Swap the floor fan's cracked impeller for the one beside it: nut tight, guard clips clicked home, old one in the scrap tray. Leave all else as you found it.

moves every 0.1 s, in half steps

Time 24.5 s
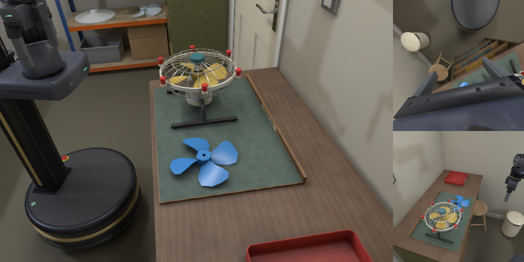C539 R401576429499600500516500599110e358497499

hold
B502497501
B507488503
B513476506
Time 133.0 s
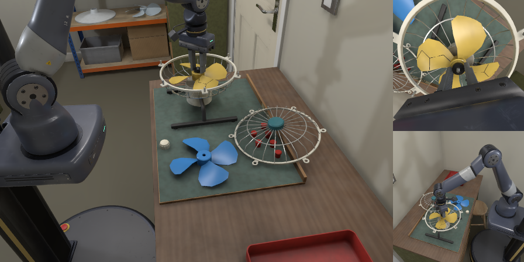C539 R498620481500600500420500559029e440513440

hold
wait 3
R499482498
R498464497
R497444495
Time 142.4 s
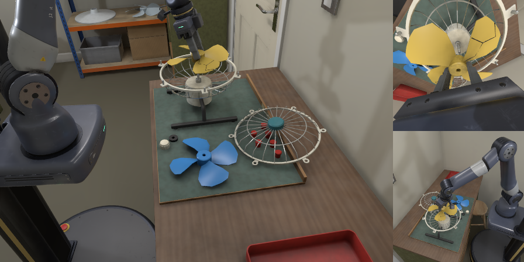C539 R500604477530595492524500597040e426504434

R529494408500506500500
R531498396500506500500
R531498396500504500500
R532498397499504498500
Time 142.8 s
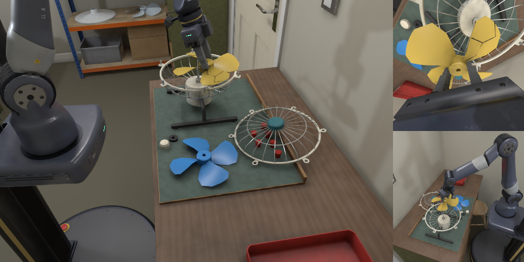C539 R507603456529595492528500596040e426502426

R531500396499506498500
R533498395500506500500
R533498395500506500500
R531498396497506499500
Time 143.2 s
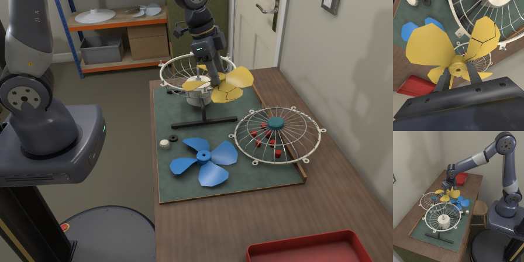C539 R514603433529595491532499595040e428501419

R530500398497506499500
R532508397500506500500
R532518397500506500500
R531524400
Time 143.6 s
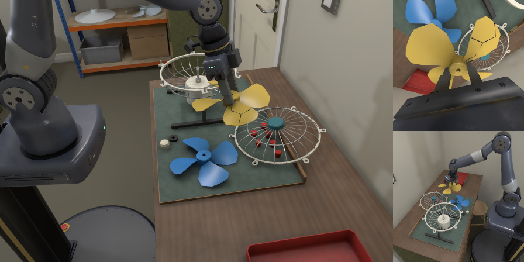C539 R521605411528595490536500593040e433503412

R532526402499504498500
R529530401499506498500
R531530400500506500500
R530528403500506500500
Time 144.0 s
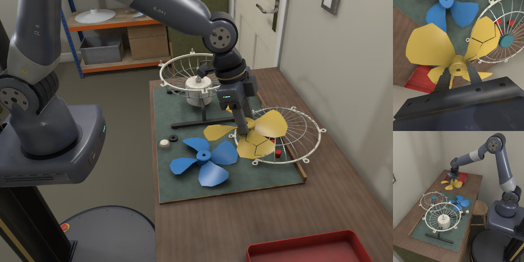C539 R528612390528595489539500592040e442508404

R529530401
R529530401497504499500
R529528401497506499500
R530528403499506498500
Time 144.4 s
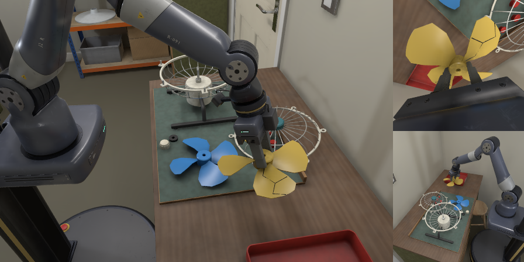C539 R535619369527595487542500591040e451515394

R530528403500506500500
R529528401500506500500
R529528401499504498500
R530528403499504498500
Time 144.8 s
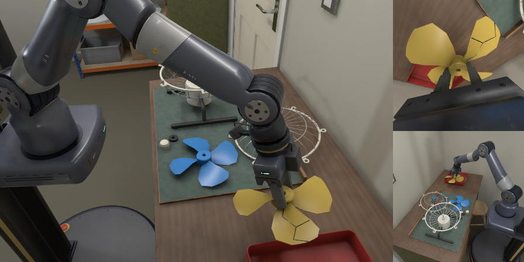C539 R542625347527595486546500589040e458526383

R530528403499506498500
R529528404
R529528404499504498500
R527524414499506498500
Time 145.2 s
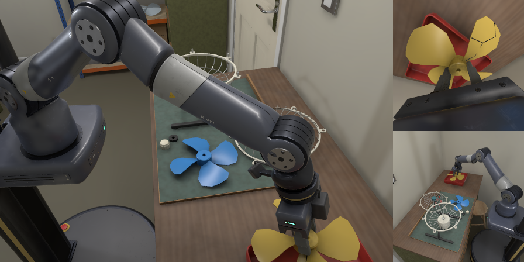C539 R550632326527595485549500587040e465542371

R522520428
R515512448
R508506470498502501500
R504500486
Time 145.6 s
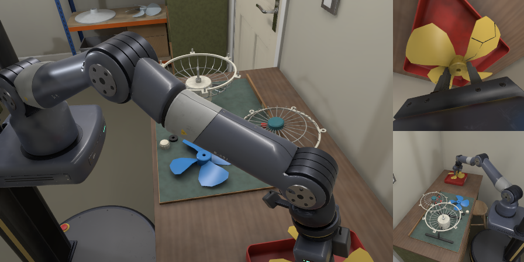C539 R553636314526595484551500586040e468554365

hold
hold
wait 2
R497498504
hold
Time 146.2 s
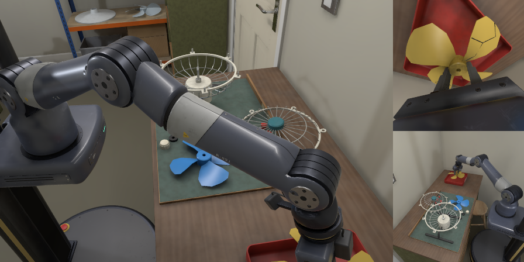C539 R554636314526595484551500586040e468555365

R497498504
hold
hold
hold
R503504494
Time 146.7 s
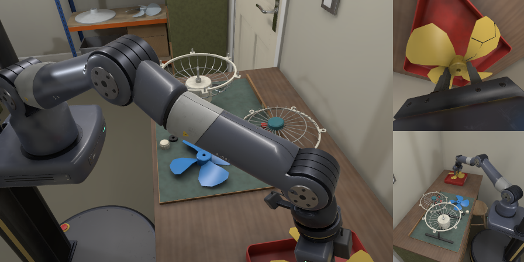C539 R554636314526595484551500586040e468555365

R507514484
R508530482502500499500
R507540484501500497500
R504548491
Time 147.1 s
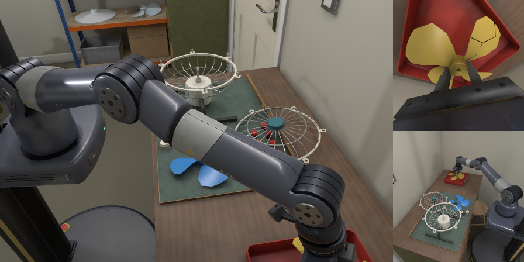C539 R555642311526595485551499586040e470564362

R501548497
R498540501
R498528501
R498520501
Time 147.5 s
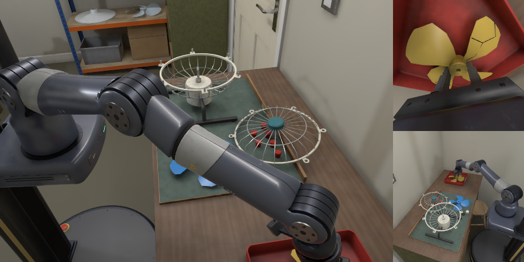C539 R556651310527595485551500586040e471569362

R498514501
hold
R498500501
hold
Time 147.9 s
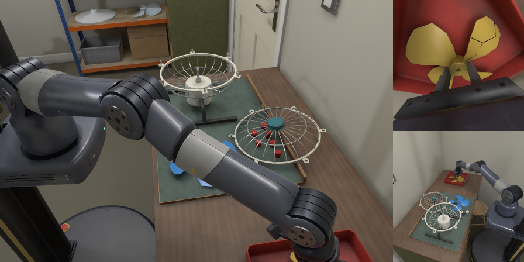C539 R556654310527595484551500586040e471571362

hold
R498498501500500500514
hold
hold
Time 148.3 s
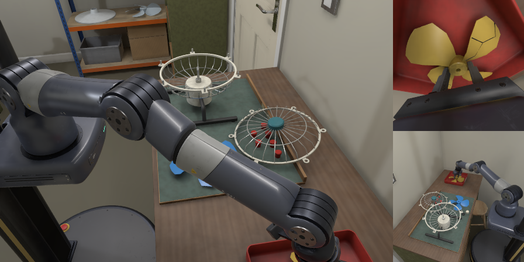C539 R556654310527595484551500586050e471571362

hold
R498490501
R498476501
R496456505500500500503
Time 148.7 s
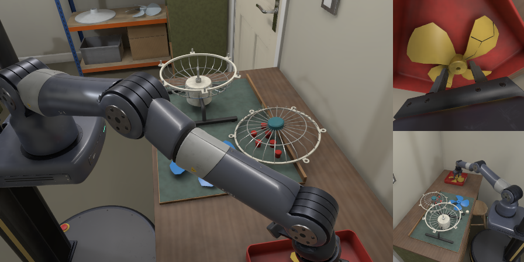C539 R556652310527595484551500586054e471570362

R493438508
R486442524501498502500
R471464551501494506500
R459486574502494508500
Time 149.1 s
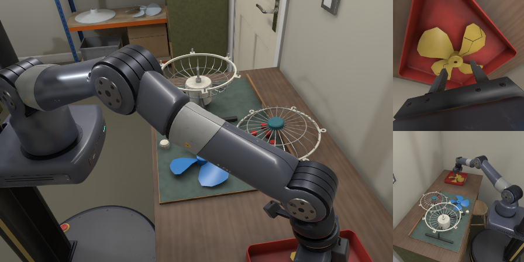C539 R553641316525596485549500587057e469556365

R450496587502494508500
R446500592502492508500
R446502592502492508500
R448502591503492510500
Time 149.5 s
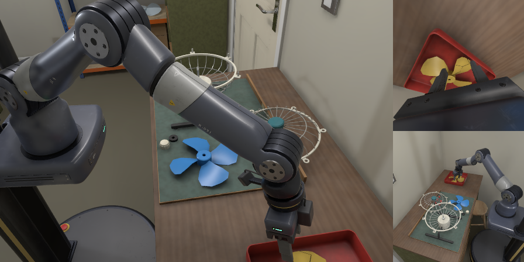C539 R542641335521597488545502589057e465539374

R446502592505492509500
R447500594505492509500
R447500594505492509500
R448500591503492510500
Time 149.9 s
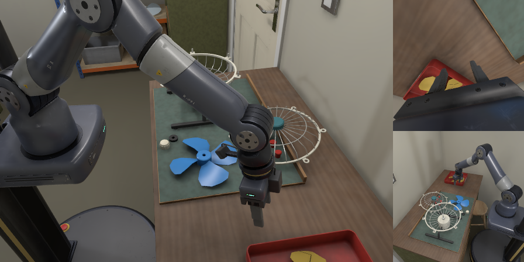C539 R531641355515598491539502592057e461529383

R447502589503492510500
R446502592505492509500
R446500592504492507500
R448500591504492507500
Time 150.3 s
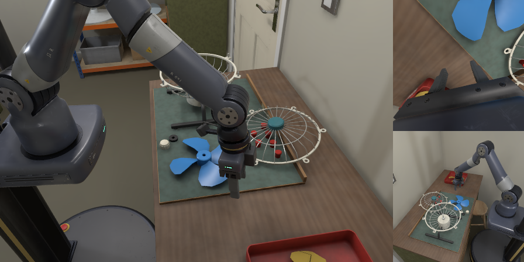C539 R519642375509599494533502594057e457521393

R448500591505492509500
R448502591505492509500
R448502591505492509500
R451500585506494506500
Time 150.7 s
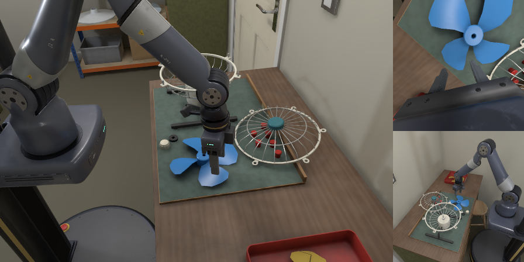C539 R508642394504600497527502596057e454517402

R458500572506494506500
R467500555503494505500
R479500537502496503500
R488498520
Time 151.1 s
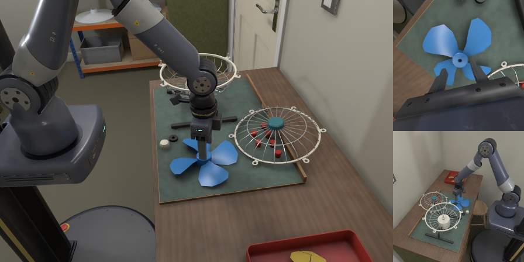C539 R501642407500600499524500597057e451514408

hold
hold
R499500498
hold
hold
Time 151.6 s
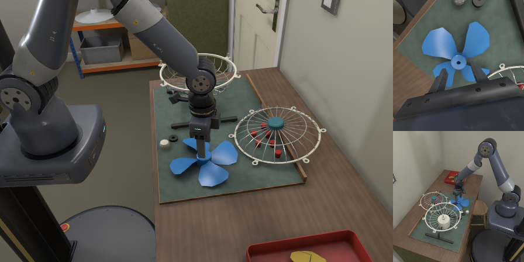C539 R500642408500600500524500597057e451514408

hold
R501500497
hold
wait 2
R497508499
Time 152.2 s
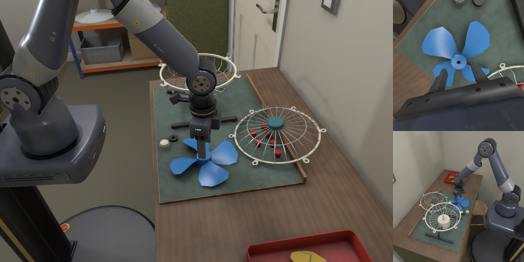C539 R501643408500600500524500597057e451514408

R497520499
R497532502
R497538502
R498532501500502500500
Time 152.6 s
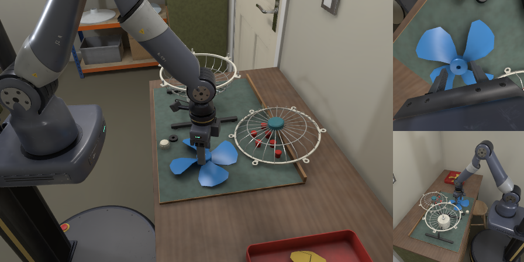C539 R500650408500600500524500597057e455518408

R498520501
R497508499
R497502499
hold
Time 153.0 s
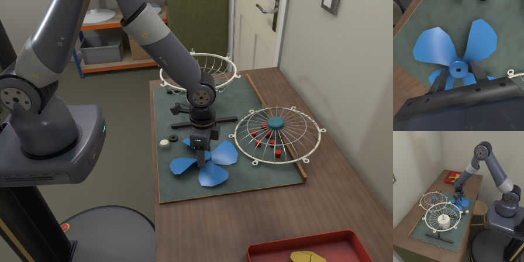C539 R500652408500600500524500597057e457519408

R500498500500500500460
R499498498500500500460
R497498499500500500460
R497498499500500500460
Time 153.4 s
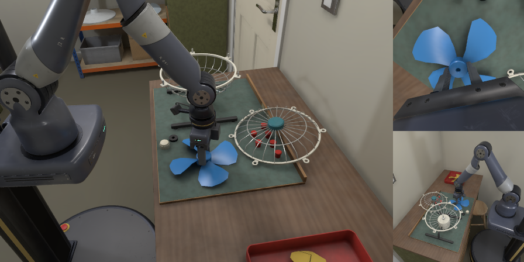C539 R500652408500600500524500597040e457519408

R500498500500500500490
R499500498502500499490
R497500499502500499490
R497500499500500500500
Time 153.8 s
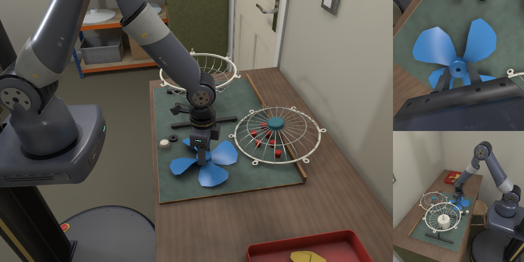C539 R500652408500600501524499597040e457519408

hold
hold
hold
R497482499
R497460499
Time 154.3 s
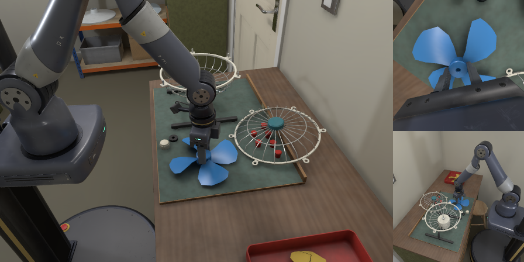C539 R500649408500600500524500597040e456519408

R498428501
R499406503
R498392508
R497390515
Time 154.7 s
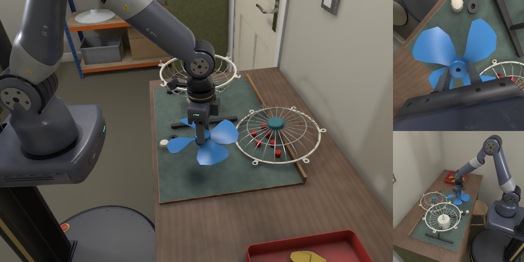C539 R500629409500600500524500597040e444509409

R497392520
R497394520
R497404520
R498422524
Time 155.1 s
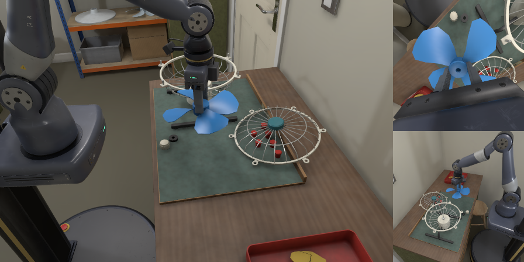C539 R500608414500600500525500597040e430502410

R499452547
R499478572
R497496593
R497500605
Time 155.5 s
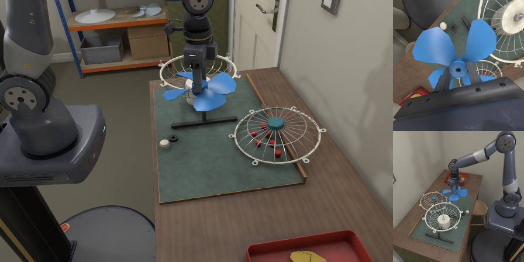C539 R500603431500600500525500597040e427501415

R495500610
R494498609
R496498608
R496500608
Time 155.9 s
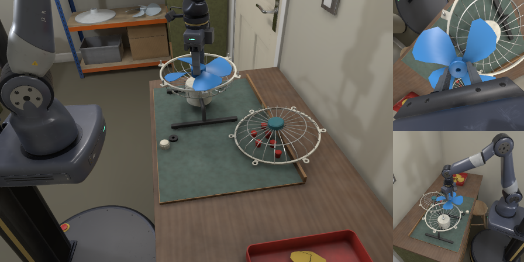C539 R499603455500600499525501597040e430503423

R496498608
R496498603
R497500593
R496504575
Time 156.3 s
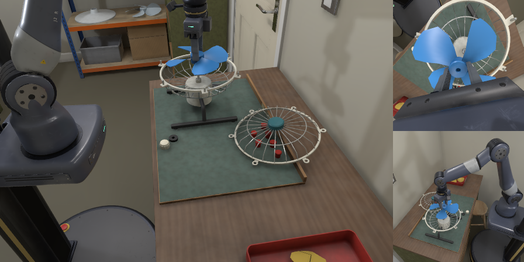C539 R498604476500600499525501597040e433507433

R498512545
R499518519
hold
R499502498
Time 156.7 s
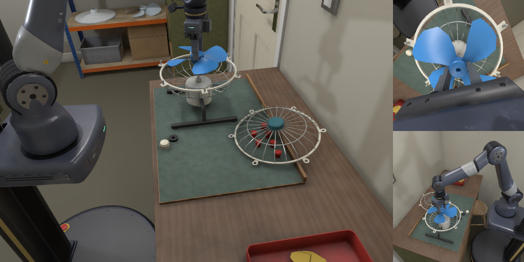C539 R498607481500600500525500597040e435509437

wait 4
R498498497
hold
hold
R498506497
R498516497
R499522498
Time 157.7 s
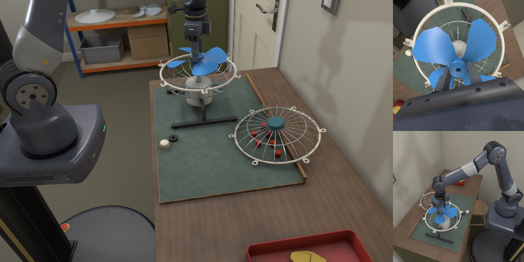C539 R498609481500600500524500597040e436510438

R499520498
R499516498
R499514498
R499508498
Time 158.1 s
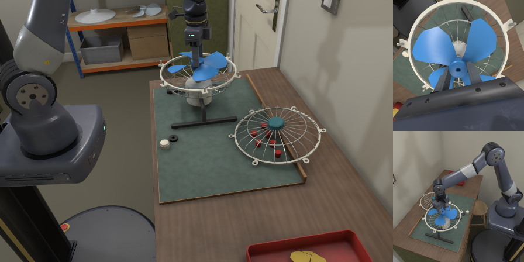C539 R498613481500600500524500597040e437511439

hold
hold
R498510497
R498526497
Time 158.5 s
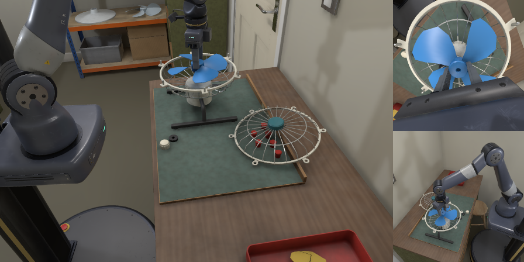C539 R498615481500600500524500597040e438511439

R499536498
R499536498
R499528498
R498518497
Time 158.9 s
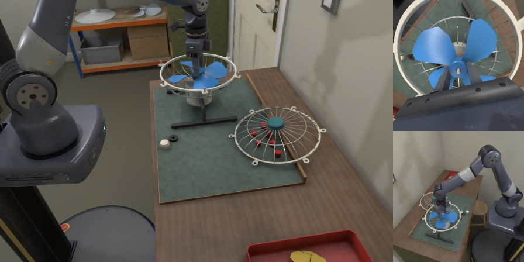C539 R498622481500600500524500597040e441514441

R498508497
hold
hold
R499500498500500500512
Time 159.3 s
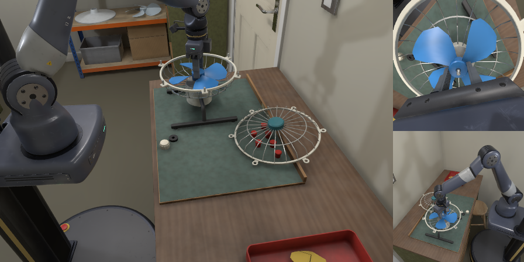C539 R498623481500600500524500597041e441514441

hold
hold
hold
R498488497
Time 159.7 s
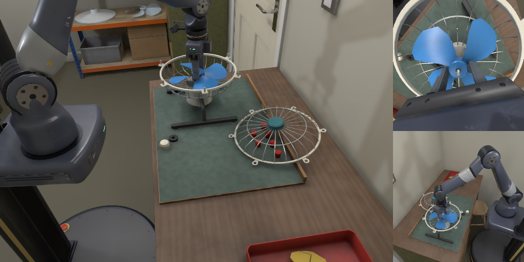C539 R498623481500600500524500597052e441514441

R498472497
R498452497
R499432498
R494434490500492500492
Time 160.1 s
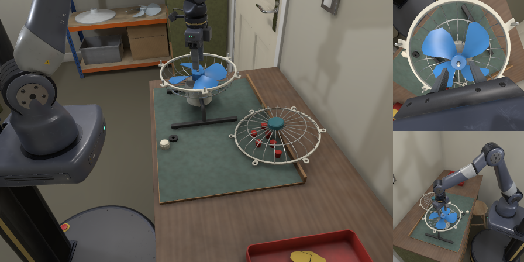C539 R498612481500600500524500597052e438511439

R485458474500480500500
R479482459500472500500
R475494452500466500500
R473498448500462500500
